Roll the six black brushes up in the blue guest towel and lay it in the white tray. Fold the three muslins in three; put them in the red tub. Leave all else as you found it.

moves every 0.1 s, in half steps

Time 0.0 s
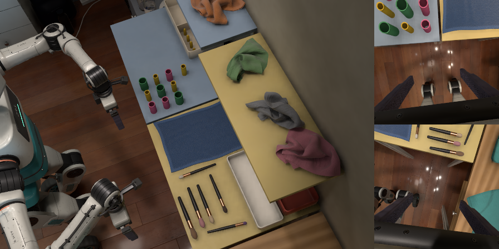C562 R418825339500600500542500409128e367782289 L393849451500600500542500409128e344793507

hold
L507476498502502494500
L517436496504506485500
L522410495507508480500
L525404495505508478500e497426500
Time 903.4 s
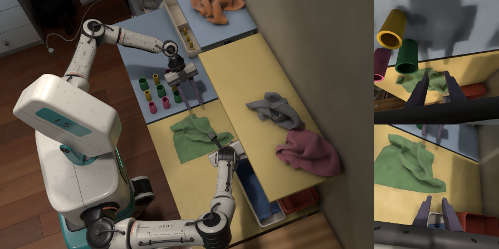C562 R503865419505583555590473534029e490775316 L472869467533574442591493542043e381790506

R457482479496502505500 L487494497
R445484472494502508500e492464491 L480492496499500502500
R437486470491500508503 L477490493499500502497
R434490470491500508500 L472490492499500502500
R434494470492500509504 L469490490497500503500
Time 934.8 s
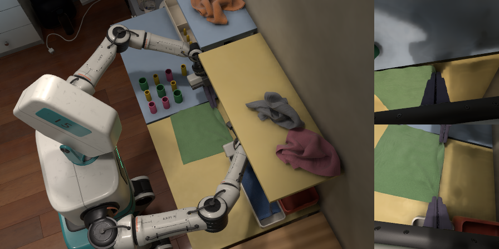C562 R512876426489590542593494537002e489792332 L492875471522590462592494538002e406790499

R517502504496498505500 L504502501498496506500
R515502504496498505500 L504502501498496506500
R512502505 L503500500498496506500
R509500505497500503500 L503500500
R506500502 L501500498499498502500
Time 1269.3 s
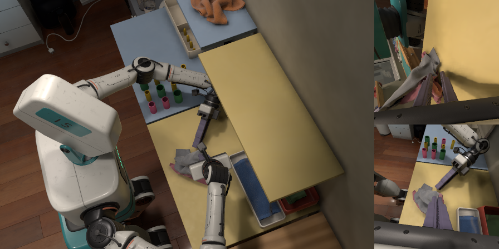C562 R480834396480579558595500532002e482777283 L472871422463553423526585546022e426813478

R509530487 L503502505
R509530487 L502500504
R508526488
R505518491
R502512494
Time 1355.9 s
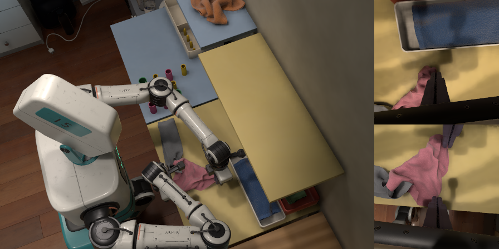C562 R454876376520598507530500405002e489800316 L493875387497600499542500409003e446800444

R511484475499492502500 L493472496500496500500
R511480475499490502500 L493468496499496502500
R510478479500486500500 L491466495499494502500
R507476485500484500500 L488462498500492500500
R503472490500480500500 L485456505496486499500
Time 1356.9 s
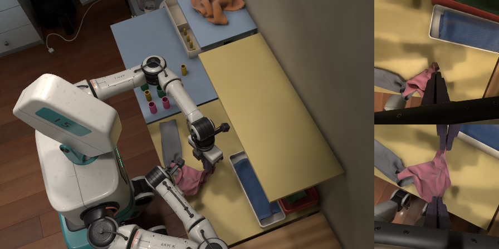C562 R457861371516598513563500422002e489786300 L484853391501599490566491425002e442791461

R499470507500470500500 L471456531495474503500
R497470510500472500500 L473460532496474505500
R494472513501474498500 L474462533497476503500
R493476515501474498500 L475464536497478503500
R494478516501476498500 L475468536496478502500
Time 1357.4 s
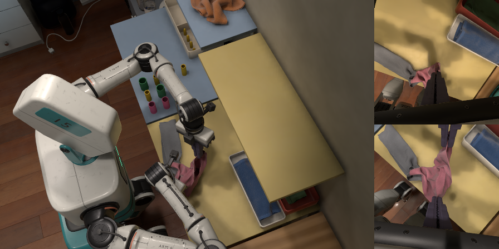C562 R456853374512598517582500443002e488781299 L476841401502599486583490445002e435787473

R494480519500478500500 L476472535496480502500
R494484519502480501500 L478476532497484503500
R494486516503484500500 L483480530497486503500
R497488513501486498500 L485484524499488502500
R495490512500488500500 L489488519499490502500
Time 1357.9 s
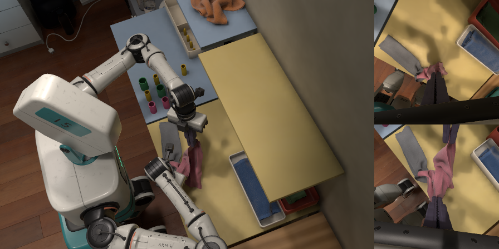C562 R455849378510597520591500458002e489779301 L470835409504599483590490458002e428785481

R498494509500492500500 L491492513499492502500
R499498504 L495496509
R499500502
hold
hold
R500498500500498500500 L499498502500498500500
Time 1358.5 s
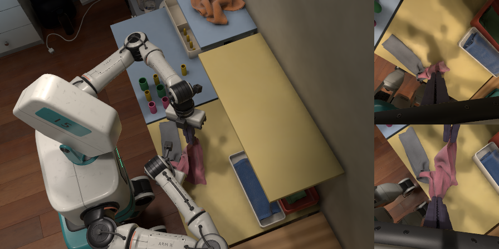C562 R454848379509597520592500460002e489778302 L470834411504598483591490460002e427784483

R500496503500496500500e500490497 L498494506
R500494506500496500500 L495490512500496500500
R499492507500494500500 L492486519499492502500
R499490510503490500500 L488482524497490503500
R498488514503488500500 L485478530497490503500
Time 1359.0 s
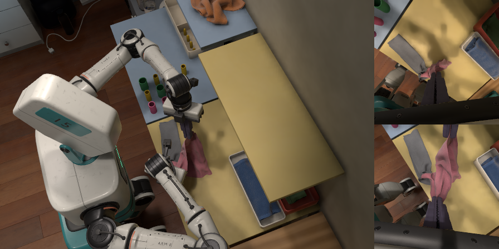C562 R454846381508597522594500466002e489777303 L467830415503598482594491466002e423783486

R500486516501486498500 L483476533497488500500
R500484518500484500500 L479478537496486502500
R500484521500484500500 L478480542497484503500
R499484523500484500500 L477482543497482503500
R499484523501482498500 L475482545496482505500
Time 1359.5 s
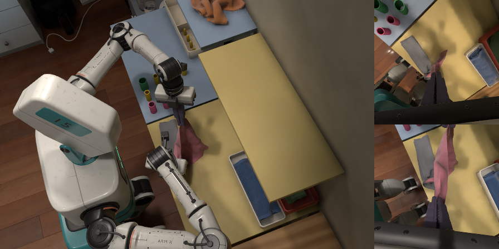C562 R454842387505597523598500481002e489775306 L461825426505598480598491481002e413782494

R499484526503482500500 L474486546496482505500
R499486526502482501500 L472488545497482503500
R498488524500482500500 L472490542497482503500
R499488523500484500500 L475492539497484503500
R500490521500484500500 L476494535497486503500
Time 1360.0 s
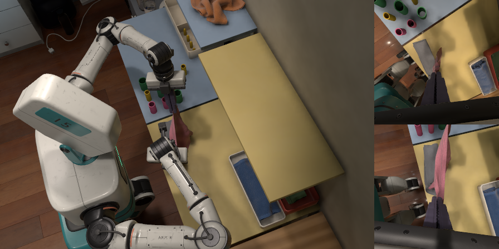C562 R454838393501597525600500497002e489774310 L454822438506597477600493497002e400782501

R499494517500486500500 L480496530497488503500
R500496513500490500500 L485498524497490503500
R501496508500494500500 L489500517499494502500
R499498504500496500500 L492500509502496501500
L496498505
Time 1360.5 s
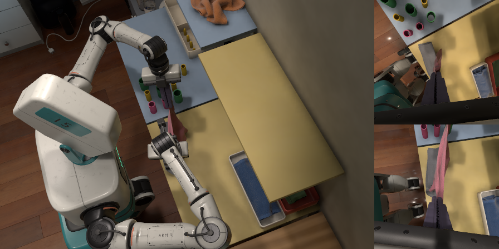C562 R453837396499597525600500505002e489774313 L451821442506597476600495504002e393783504

R500500500 L500498503
hold
hold
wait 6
R500496500 L497496503499498502500
R497492503498498499500 L496492505
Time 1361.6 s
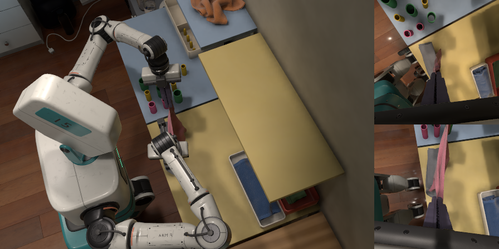C562 R453836397499597525600500504002e489774313 L451821443505597476600496505002e393783504

R492484506498496499500 L495486509499498502500
R491476508500496500500 L491482511500496503500
R488470511500494500500 L486478514502494504500
R484468510499492502500 L483476514500492506500
R482472509499492502500 L478482513499492507500
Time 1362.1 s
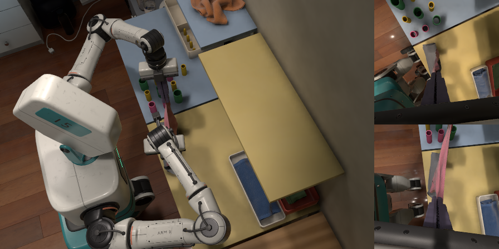C562 R451830399498597524600500509002e489771317 L448816445504597476600499509002e391781504

R481478507499492502500 L474490509499490507500
R480482504499490504500 L468494507499490507500
R480484502499490507500 L462496504499490507500
R480490499499492507500e500496503 L465498501499492507500e472494502
R483496499498494506500 L470500498500494506500
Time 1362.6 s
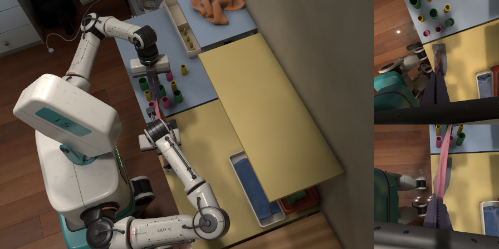C562 R446825400492597523598504517002e488769320 L440815447500597475598504518002e385780506

R487498497498496506500 L474502496499498504500
R488498495 L479502497499498504500
R493498496500498503500 L483502496499498504500
R494498498500498503500 L487500497
R496500499 L491500498500500503500
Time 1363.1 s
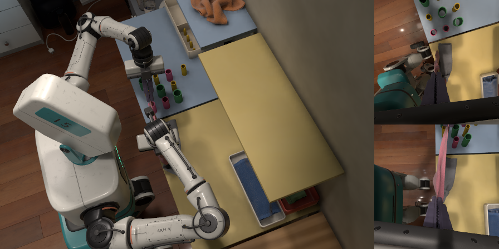C562 R442824399487597522598508520002e488769320 L433815446497597475598508520002e382780506

hold
R498500499
R498500499
hold
hold
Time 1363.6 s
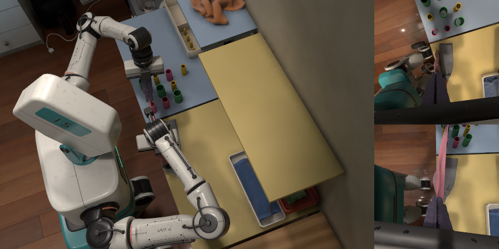C562 R442824399487597522598508520002e488769320 L433815446496597475598509520002e382780506

hold
hold
hold
hold
hold
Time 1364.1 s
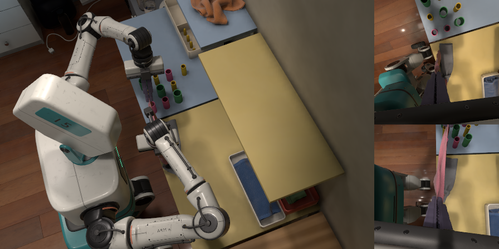C562 R442824399487597522598508520002e488769320 L433815446496597475598509520002e382780506

hold
hold
hold
hold
hold
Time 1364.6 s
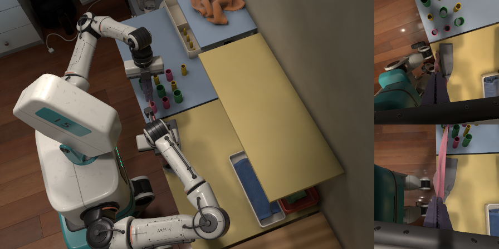C562 R442824399487597522598508520002e488769320 L433815446496597475598509520002e382780506

hold
hold
hold
hold
hold
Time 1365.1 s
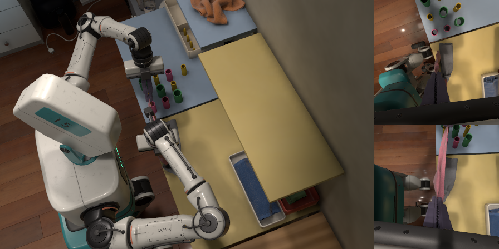C562 R442824399487597522598508520002e488769320 L433815446496597475598509520002e382780506

hold
hold
hold
R502502501 L502502501
R503502503 L505504504
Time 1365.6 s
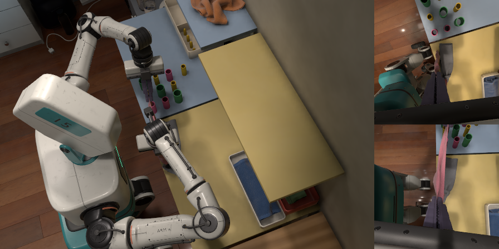C562 R442824399487597522598508520002e488769320 L433815446496597475598509520002e382780506

R506506505500502500500 L509508508500502500500
R510510506 L515510510
R516512509 L519514511500502500500
R519516508500502500500 L522518511
R523522507 L526524509
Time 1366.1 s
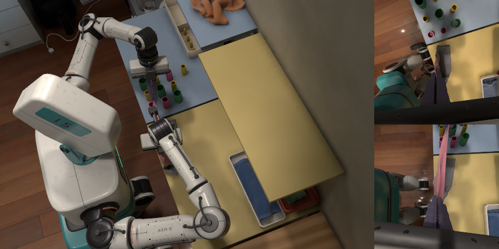C562 R445827401487597523598509518002e489771320 L437819448496597475598509519002e384782506

R529526506 L530528507501500498500
R535528506500500497500 L532534506501500496500
R536532504 L535536506
R535532506500500494500 L535536506500500494500
R537532505501500493500 L536536507500500494500
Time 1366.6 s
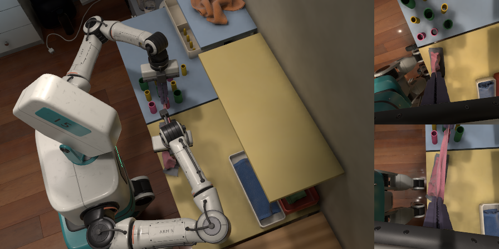C562 R454835403490597523598506518002e490777319 L446828450498597474598507518002e387785505

R536532507501500493500 L536534507499500492500
R536532507502500491500 L535534506498500490500
R535528506502500491500e500504497 L533530507498500490500
R532526506502500491500 L532528509498500490500
R529524506502500491500 L529526506498500490500
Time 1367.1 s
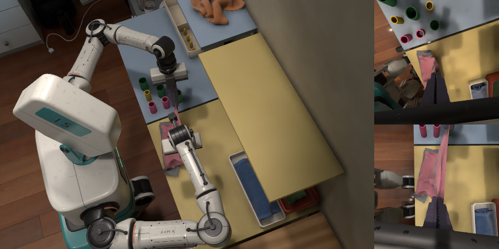C562 R463843405496597524598500518002e490780317 L455836452505596473598500518002e388789505

R526522504501500493500 L525524505498500490500
R521516503501500493500 L520518504498500493500
R517512501 L516514503498498496500
R512508502500500497500 L512510502498500496500
R507506501500500497500 L507506501500500497500
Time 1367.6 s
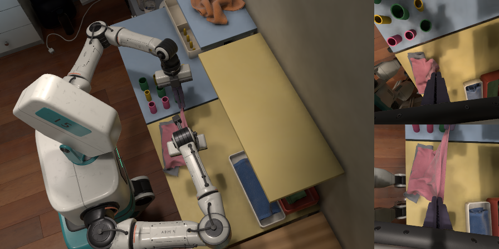C562 R469848406501597525598494518002e490781317 L461841453511595471598494518002e387792505

hold
hold
hold
hold
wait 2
R497500500 L497500500500500497500
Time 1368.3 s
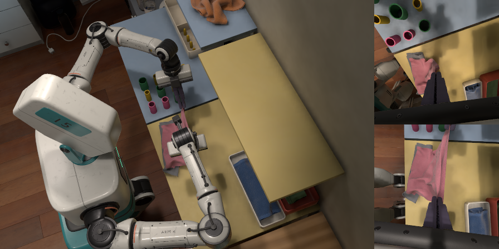C562 R469848406502597525598493518002e490781317 L461842453512595471598494518002e387792505

R493500499500500497500 L494502500
R487502500501500496500 L487502500501500496500
R481504497501500493500 L483502499501500493500
R474504496502500491500 L476504498502500491500
R471506497502500491500 L470506498502500491500
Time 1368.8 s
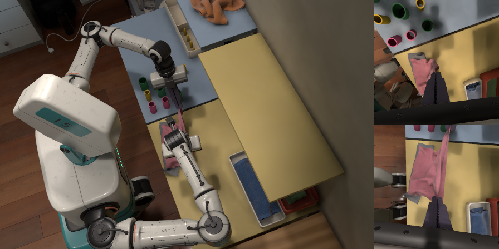C562 R465849405507596526598488518002e490781319 L457842453517594472598488518002e381792506

R469510497501500493500 L467510496501500493500
R466512497500500494500 L464512496500500494500
R463514497 L461516496498500496500
R461518496500500497500 L459520496
R461520493 L459522496498502499500
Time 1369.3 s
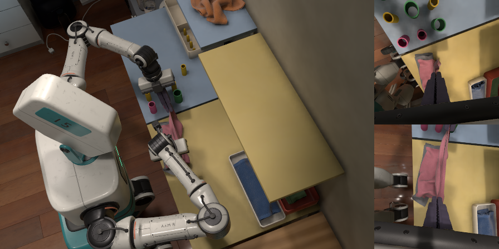C562 R456852404512596526597483518002e490781325 L447846451522593472597483519002e367791507

R461520493e500506518 L460522495497502500500
R463522495500500503500e499504517 L460522495496500502500
R464524496499500504500e500512516 L460522495496500505500
R468522494498500506500 L463522495498500506500
R473520495498500506500 L467522496498500506500
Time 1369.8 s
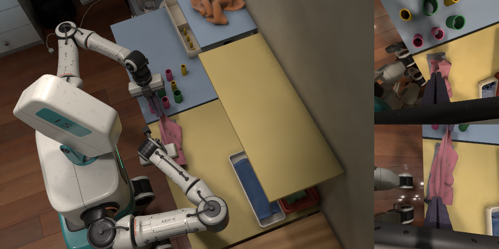C562 R446858403510596526597486518002e489784330 L436852450520593469597486518002e357790506

R475518495499500507500 L471520494499500507500
R478516495499500507500 L474518496499500507500
R485514496499500507500 L480516496499500507500
R488512498499498507500 L484512497499500507500
R493508499 L488508498
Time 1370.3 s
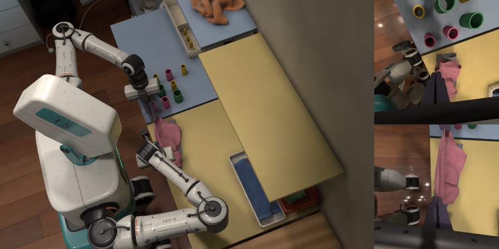C562 R441862402504597525598491518002e489789330 L430857449514594468598491519002e354790505

R496504499499500502500 L493506499500500503500
hold
hold
R500500500
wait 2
R503500500499500504500 L504500501497500503500
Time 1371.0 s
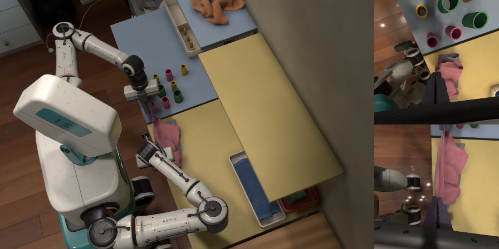C562 R440863402502597525598493518002e489789330 L429858448513594468598493519002e354790505

R504498501499500507500 L507500501498500506500
R509498502498500512500 L514500502498500512500e542504507
R512498502497500519500 L520500504497500519500
R516500503496500523500 L526504506496500523500
R516500503496500523500 L529506506496500523500
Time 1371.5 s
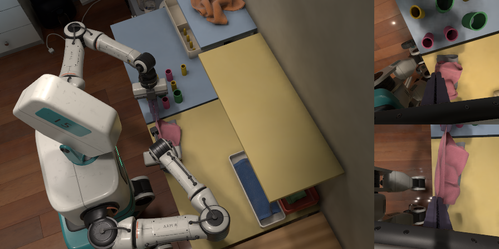C562 R442863402491597523598504518002e490791324 L433858449502594465598505519002e366793507

R516502503496500523500 L533510507496500523500
R514504502496500523500 L533516507496500523500
R514506502496500523500 L533520504497500521500
R512508502496500520500 L532520506499500520500
R512508502496500517500 L532518506497500519500
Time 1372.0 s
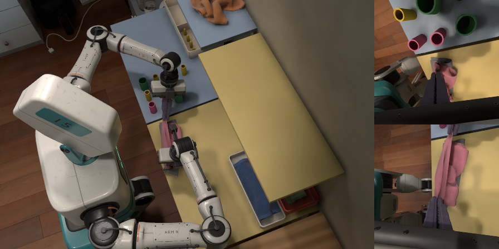C562 R446864403469593519594528518002e490797319 L442862451480590462594528518002e386798505

R513506503497500516500 L529518506497500516500
R512504502498500514500 L525516505498500514500
R508504499498500512500 L520510504499500510500
R506504500498500509500 L514506502500500506500
L509504502500500503500
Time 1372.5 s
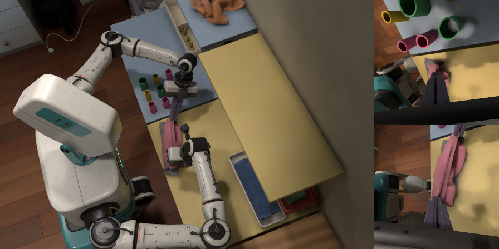C562 R449865403457589517590540517002e489800318 L449866452469586460590540517002e398801501

R500502500
hold
L500500500500500500500
R500500500
R500500500499500502507 L500502500499500502507
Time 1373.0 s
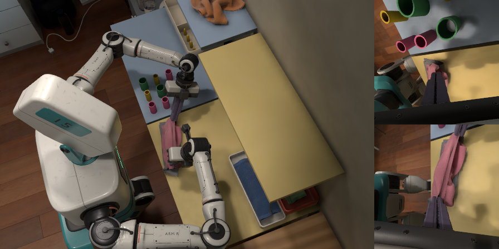C562 R449865404457589517590540517002e489801318 L449866452469586459590541517002e398801501

hold
R500500500499500504510 L502500501500500503511
R503500500 L502498501500500503500
R503500500500500503514 L502498501499500504504
R503498500500500503500 L502500501
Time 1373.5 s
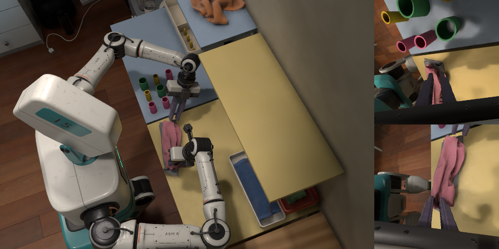C562 R450865404455588516589543517016e489801318 L449866452466585459589543517017e400801500

R504498501499500502503 L504500501500500503503
R506498502
R507500504500500500503 L506498500500500500503
R512498502501500498500 L509498502500500497500
R516498503501500496500e503484500 L515498504500500494500
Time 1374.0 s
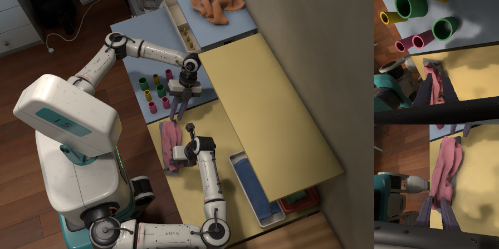C562 R452865404455588516589543517022e489801319 L451866453467585459589543516023e401801499

R519496506502500491500e503482503 L517496504502500491500
R520494507503500487504 L517494504503500487504
R517492504503500481500 L515492504503500481500
R512490505503500479500 L507490504504500480500
R506490502504500480500 L503490503505500478500
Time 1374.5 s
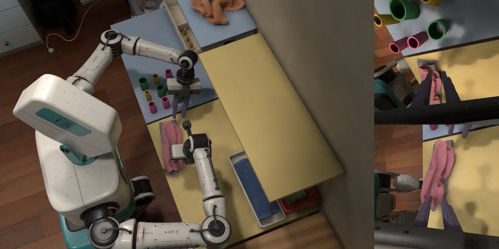C562 R456863406469593518594528518026e490796319 L455864454480590462594529517027e398800501

R504490501504500480500 L502490501504500480500
R503490500504500480500 L502488501503500481500
R502488501504500480503 L500488500501500480500
R500484503504500477500 L497486500504500477500
R499482502504500477500 L494482500505500475503
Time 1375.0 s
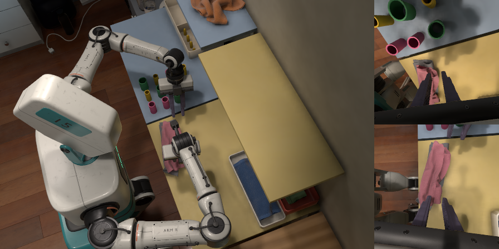C562 R457859406488597522598508518029e490790320 L455860454499594465598508518027e387797505

R497480500504500480500 L492478501503500479500
R496480499504500483500 L488478498501500483500
R494480500503500484500 L488480498503500487500
R494484500502500488500 L488484498502500488500
R497490500500500494500 L493490499
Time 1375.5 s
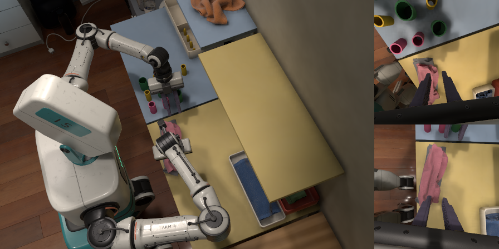C562 R455854406502597525598493518029e490784323 L452855454513594467598493518030e375795507

hold
hold
hold
hold
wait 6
R497500500502500501500 L498500493
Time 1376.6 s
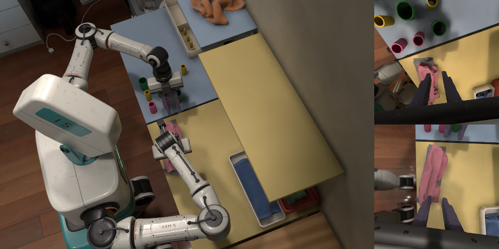C562 R455854406502597525598493518029e490784323 L452855454512594467598493518030e375794507

R494500500505500504503 L496502483499500502504
R492502504506500508500 L492504469498500506500
R488504505507500511504 L489506457496500507508
R486508507510500513500 L487510447496500507500
R484512507511500515500e501518474 L484514445495500509503
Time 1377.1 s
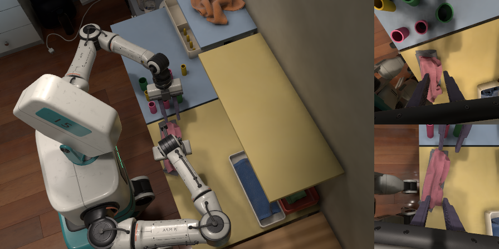C562 R453855407494595531598500518033e490787319 L449856445508593465598498518038e379796506

R485518505510500513500e500518479 L486520449495500509500
R489524504507500511500e499528483 L491526461
R493534502e498530493 L494534479497500503500
R497542500502500501500 L496540492
R500548500 L500544500
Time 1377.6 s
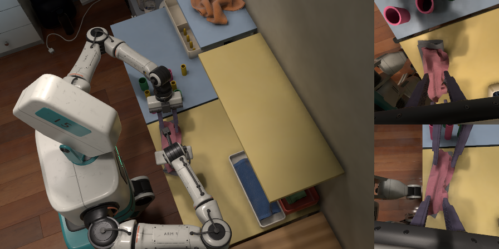C562 R450862408487593535598507518033e490794316 L447863436503593463598504518041e384800505

R501548498 L502544501
R501538498 L500538500
R498530499 L499528502
R500520500 L500518500
R500514500 L502512501
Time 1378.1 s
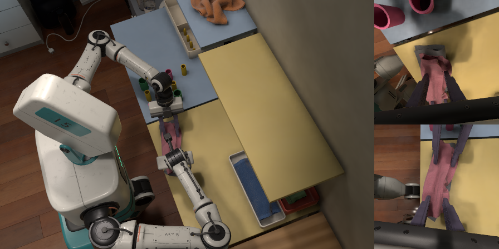C562 R450873407487593535598507518033e489800316 L447873436503593462598504518041e383803504

R500508500 L500508500
R500506500
L500502500
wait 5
R500502500
L499502502
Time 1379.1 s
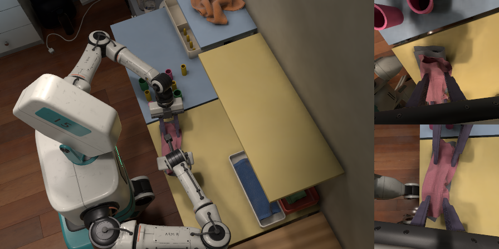C562 R450874407487593535598507518033e489800316 L447874436504593462598504518041e383803504

R501504498
L500502503
R501502496 L500502506
R502502491 L498500509
R502502488 L497500513
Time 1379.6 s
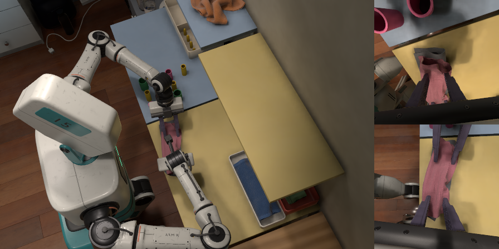C562 R451874406487593536598507518033e489801314 L447875437504593462598504518041e382803504

R502502488 L498500514
R501500490 L498500514
R501500490 L497500513
R502500491 L498500512
R501500493 L499500510
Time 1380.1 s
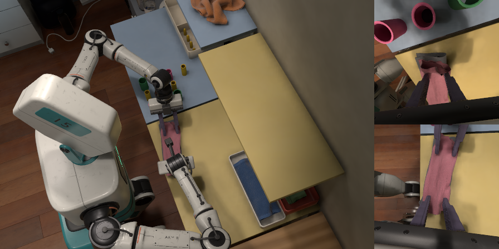C562 R451874404487593536598507518033e489801311 L446875441504593462598504518041e380802505

R500500494 L498500509
R501500496 L498500506
hold
hold
hold
R500502500 L500502500
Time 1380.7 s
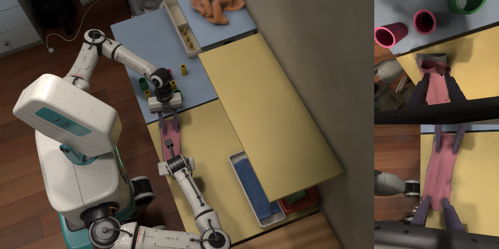C562 R451874403487593535598507518033e489800310 L446875442504593462598504518041e379802505

hold
R500504500 L500504503
R500506500 L500504503
R500506500
R500504500 L500504500
